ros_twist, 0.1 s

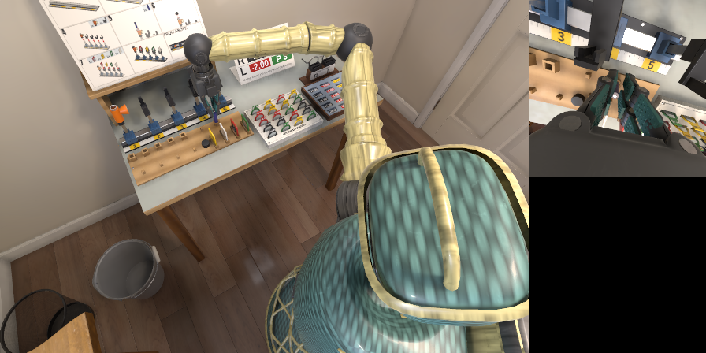R 614 -512 71, 1 1 -100, -72 -70 -1, 13. Base. Camera 232 148 817, 14 -49 -86, -97 -26 -1

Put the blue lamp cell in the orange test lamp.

twist: {linear: {x: 0.014, y: 0.010, z: 0.117}, angular: {x: 0.00, y: 0.00, z: 0.00}}
gripper: {position: 0.000}
cmd_vel: {linear: {x: 0.000, y: 0.000}, angular: {z: 0.00}}
